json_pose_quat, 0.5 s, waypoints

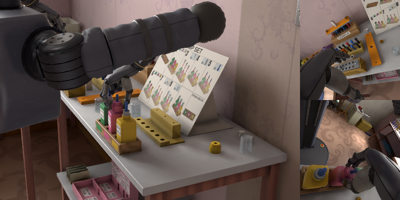R 374 -19 938, 0 0 -100, -70 72 0, 28, tips 15 26 124, 24 69 125, 6 68 125, -10 42 56, -22 41 51. L 397 394 1081, 0 0 -100, -100 0 0, 96, tips 15 12 123, 21 -106 124, 4 -106 125, -13 -107 122, -28 -104 102. Base. Camera -428 -1013 1413, 65 68 -34, 73 -68 1
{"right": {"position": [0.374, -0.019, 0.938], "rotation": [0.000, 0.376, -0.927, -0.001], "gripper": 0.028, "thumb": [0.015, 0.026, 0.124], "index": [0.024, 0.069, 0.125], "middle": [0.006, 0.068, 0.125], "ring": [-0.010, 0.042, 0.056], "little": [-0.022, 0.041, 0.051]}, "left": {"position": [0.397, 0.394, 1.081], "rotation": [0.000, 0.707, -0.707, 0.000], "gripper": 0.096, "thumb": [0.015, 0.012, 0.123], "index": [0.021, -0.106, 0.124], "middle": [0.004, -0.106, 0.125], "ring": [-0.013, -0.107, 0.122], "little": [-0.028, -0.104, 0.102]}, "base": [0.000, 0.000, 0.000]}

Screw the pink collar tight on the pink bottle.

{"right": {"position": [0.375, -0.018, 0.937], "rotation": [-0.001, 0.361, -0.933, -0.003], "gripper": 0.025, "thumb": [0.015, 0.025, 0.124], "index": [0.024, 0.070, 0.125], "middle": [0.006, 0.069, 0.125], "ring": [-0.011, 0.043, 0.055], "little": [-0.021, 0.041, 0.051]}, "left": {"position": [0.397, 0.395, 1.080]}}
